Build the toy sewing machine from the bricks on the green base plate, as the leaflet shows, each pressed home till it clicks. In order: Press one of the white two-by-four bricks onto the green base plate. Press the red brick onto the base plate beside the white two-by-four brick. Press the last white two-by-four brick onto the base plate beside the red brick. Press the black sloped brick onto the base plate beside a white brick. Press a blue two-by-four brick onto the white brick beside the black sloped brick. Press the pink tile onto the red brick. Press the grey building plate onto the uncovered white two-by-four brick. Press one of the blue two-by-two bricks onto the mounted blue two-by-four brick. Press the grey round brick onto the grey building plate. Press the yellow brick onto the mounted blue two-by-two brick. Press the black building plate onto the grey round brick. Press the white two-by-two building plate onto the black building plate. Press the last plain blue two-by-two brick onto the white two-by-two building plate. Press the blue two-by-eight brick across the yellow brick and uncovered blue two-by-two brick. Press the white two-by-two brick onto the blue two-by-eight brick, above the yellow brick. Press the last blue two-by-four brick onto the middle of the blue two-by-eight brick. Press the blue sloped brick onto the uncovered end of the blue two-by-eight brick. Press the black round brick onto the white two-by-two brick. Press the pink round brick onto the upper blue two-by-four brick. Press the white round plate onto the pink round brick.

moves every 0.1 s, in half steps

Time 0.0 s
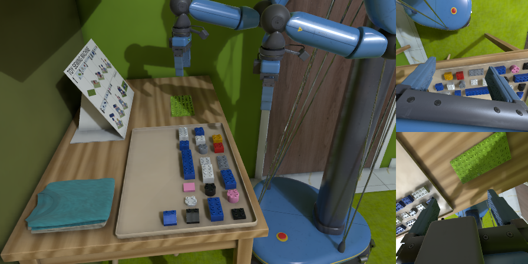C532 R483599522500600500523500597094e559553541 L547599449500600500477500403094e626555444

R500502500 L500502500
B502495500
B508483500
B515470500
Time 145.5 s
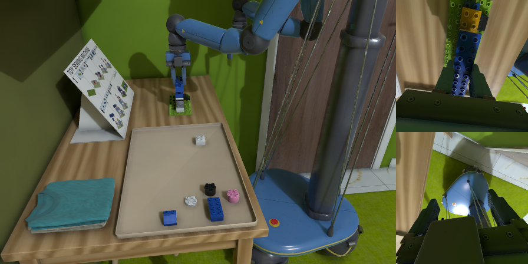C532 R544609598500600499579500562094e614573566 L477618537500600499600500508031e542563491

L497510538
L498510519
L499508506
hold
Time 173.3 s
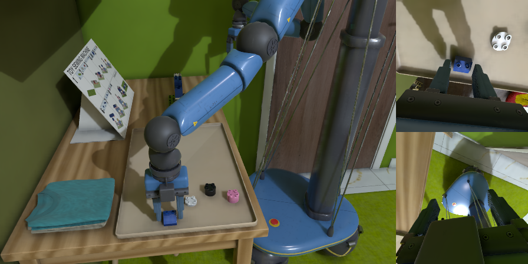C532 R544609598500600499579500562094e614573566 L478641377500600500599500510042e532550426

L500520500
L498510499
L498504499
L500504500
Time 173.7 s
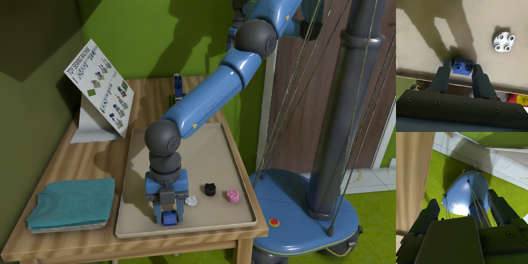C532 R544609598500600499579500562094e614573566 L478642377500600500600500510042e531548424

L500504500500502500460
hold
hold
hold
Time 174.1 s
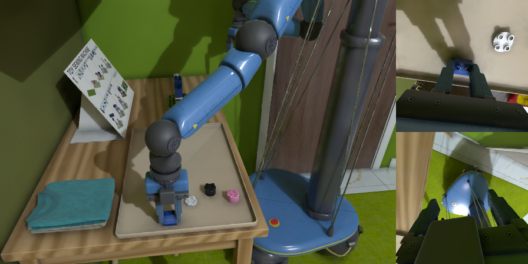C532 R544609598500600499579500562094e614573566 L478642377500600500600500509031e531549425

hold
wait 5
L499504497
hold
hold
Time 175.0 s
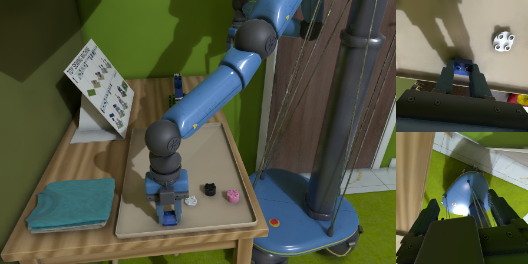C532 R544609598500600499579500562094e614573566 L478642377500600500600500509031e530548424

hold
L498486499
L497464501
L498444514
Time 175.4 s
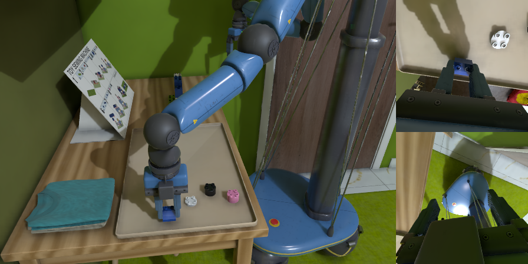C532 R544609598500600499579500562094e614573566 L477637377500600500600500509031e533551427

L500436535
L502448566
L501464594
L499478607
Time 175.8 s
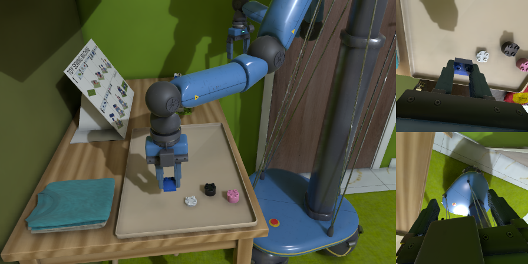C532 R544609598500600499579500562094e614573566 L478626393499600499600501509031e541561439

L500486611
L500488611
L500488611
L500488609
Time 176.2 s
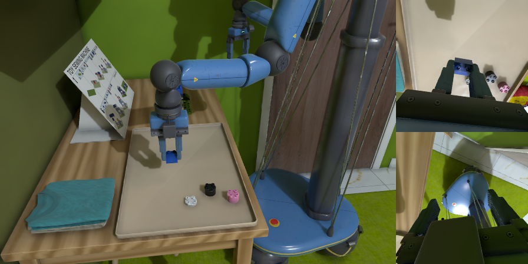C532 R544609598500600499579500562094e614573566 L477622417500600499600500509031e548568451

L500488609
L499488608
L498488610
L500488611
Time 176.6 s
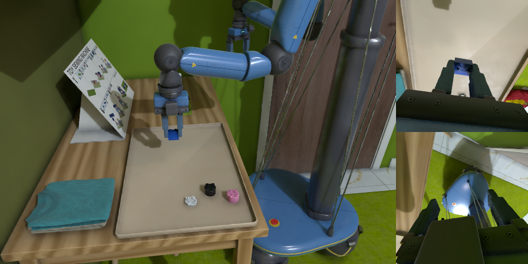C532 R544609598500600499579500562094e614573566 L477619441500600499600500509031e554570460

L500488609
L501488607
L499488608
L499488608
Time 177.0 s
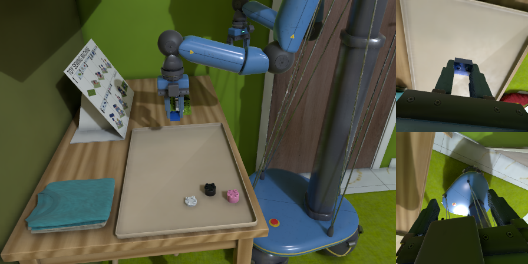C532 R544609598500600499579500562094e614573566 L477616465500600499600500509031e556571466

L499488608
L499486608
L499486608
L499486608500502500500
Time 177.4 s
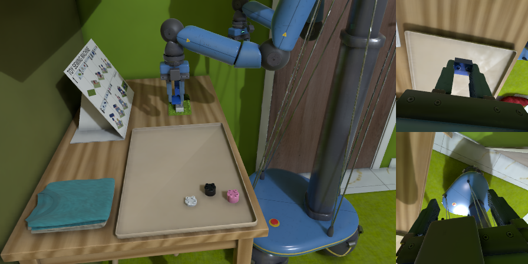C532 R544609598500600499579500562094e614573566 L477612489500600499600500509031e554571471

L499488608
L500488609
L499488608
L498492604
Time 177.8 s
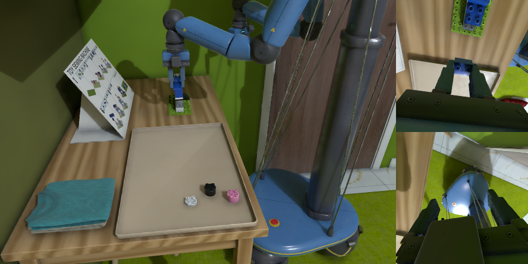C532 R544609598500600499579500562094e614573566 L477609512500600499600500508031e549568479

L499496598
L501502583
L500508565
L500512539
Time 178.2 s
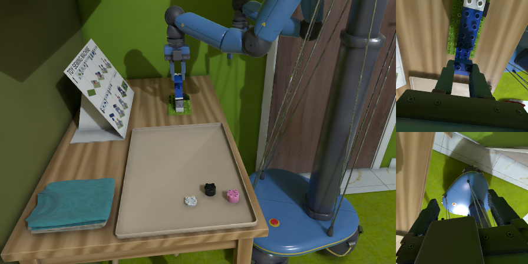C532 R544609598500600499579500562094e614573566 L477610529500600499600500508031e544565487

L500512520
L501510507
L499504502
hold
hold
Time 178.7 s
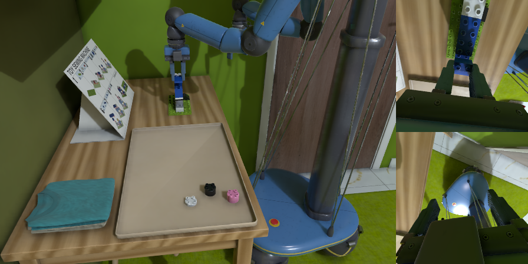C532 R544609598500600499579500562094e614573566 L477611531500600499600500508031e543564488

hold
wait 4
L499502502
L499504502
L499512502
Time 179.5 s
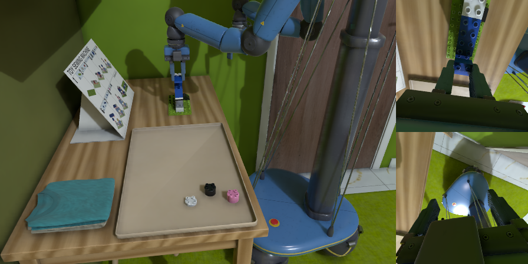C532 R544609598500600499579500562094e614573566 L477611531500600499600500508031e543564489

L499520502
L499522502
L499520502
L502516501
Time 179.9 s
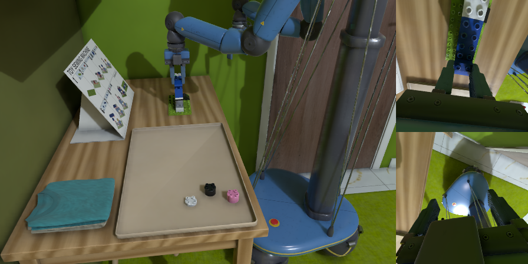C532 R544609598500600499579500562094e614573566 L476615531500600499600500508031e543564489

L502510501
L500508500
L500508500
L500510500
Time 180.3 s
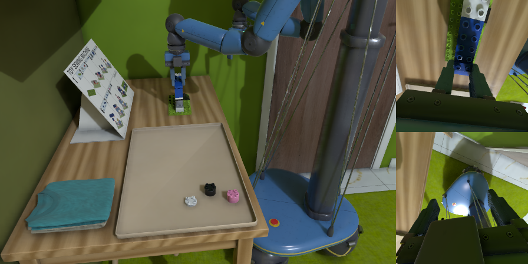C532 R544609598500600499579500562094e614573566 L477617532500600499600500508031e544564488

L500514500
L500520500
L500522500
L500516500501500498500
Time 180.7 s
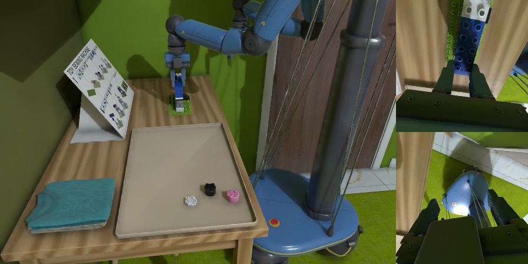C532 R544609598500600499579500562094e614572566 L477618532499600500600501508031e543564489

hold
hold
L500510500
L500504500500500500511
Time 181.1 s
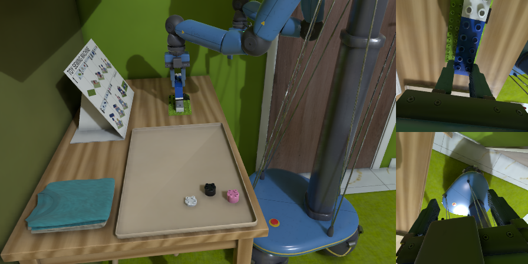C532 R544609598500600499579500562094e614573566 L477618532500600500600500508031e543564488

hold
L500502500
hold
hold
hold
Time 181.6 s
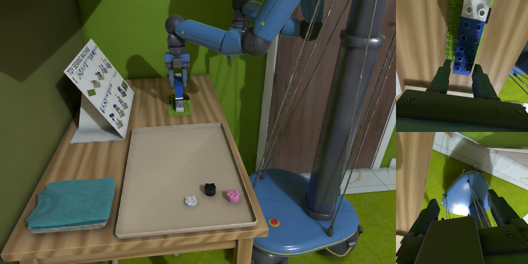C532 R544609598500600499579500562094e614573566 L477618532500600500600500508042e544565488

L501484498
L502468490500502500500
L508470462
L514482432
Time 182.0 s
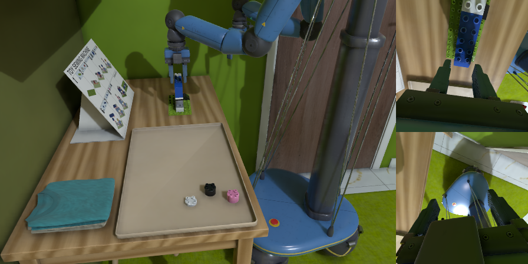C532 R544609598500600499579500562094e614573566 L477613528500600500600500507042e545566486

L519494412
L520506400
L521514398500502500500
L521518398
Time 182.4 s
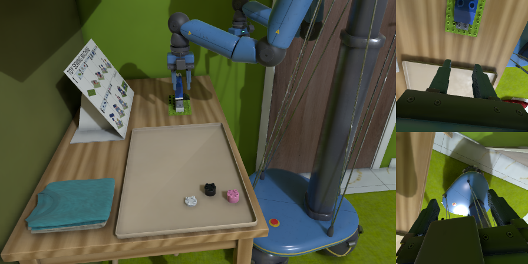C532 R544609598500600499579500562094e614573566 L482612507500600501600500507042e554570476

L521520398
L521520398
L520518400498502499500
L520520400
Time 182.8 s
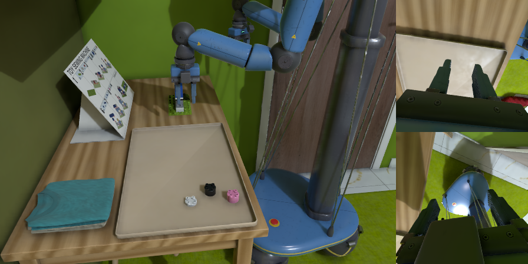C532 R544609598500600499579500562094e614573566 L486616485500600501600500506042e564573469

L521520398
L521520398
L521520398
L521520398
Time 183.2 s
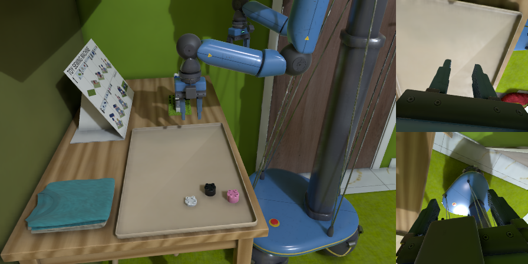C532 R544609598500600499579500562094e614573566 L491620462500600501600500505042e570573466

L520518400497502501500
L521520398
L519520397
L519520397
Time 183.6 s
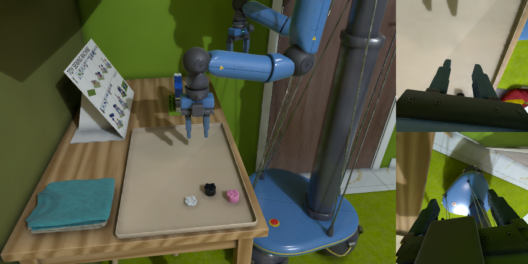C532 R544609598500600499579500562094e614573566 L496624440500600500600500505042e571573465

L519520397498502499500
L519520397
L519518397
L517518401
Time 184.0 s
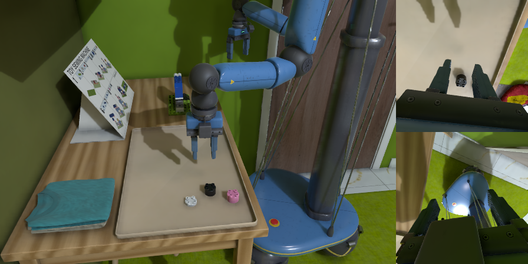C532 R544609598500600499579500562094e614573566 L501628417500600500600500504042e568573461

L515520415500502500500
L512522433
L506522457
L503520477
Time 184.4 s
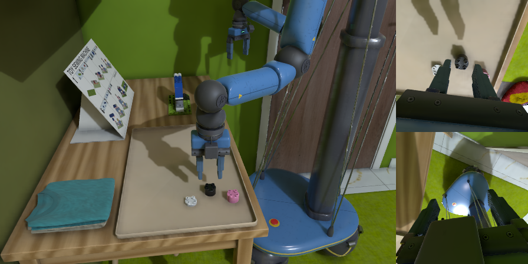C532 R544609598500600499579500562094e614573566 L503632403500600501600500503042e564572455

L501512492
hold
hold
hold
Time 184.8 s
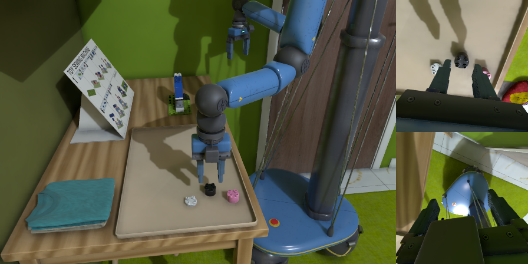C532 R544609598500600499579500562094e614573566 L504633402500600500600500503042e563572455

L498516499500502500500
L498532499
L498538499
L500536500
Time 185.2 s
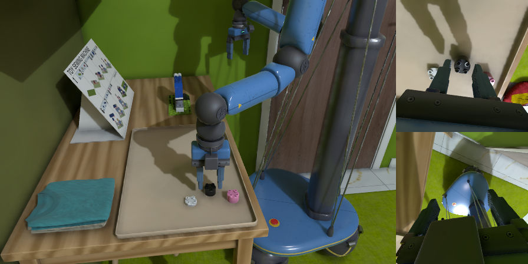C532 R544609598500600499579500562094e614573566 L503639402500600500600500502042e563572454

L500530500
L500520500
L498510499
hold
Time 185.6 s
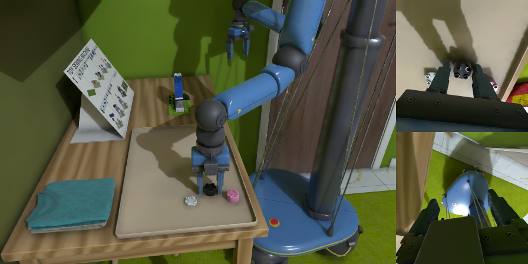C532 R544609598500600499579500562094e614573566 L503643402500600500600500502042e562571454

hold
L500502500500500500460
hold
hold
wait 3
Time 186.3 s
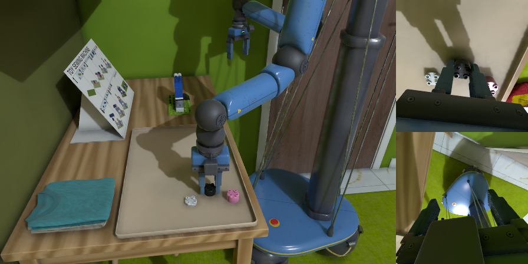C532 R544609598500600499579500562094e614573566 L503643402500600500600500502030e562571454

hold
hold
L500484500
L501464503
L499446513
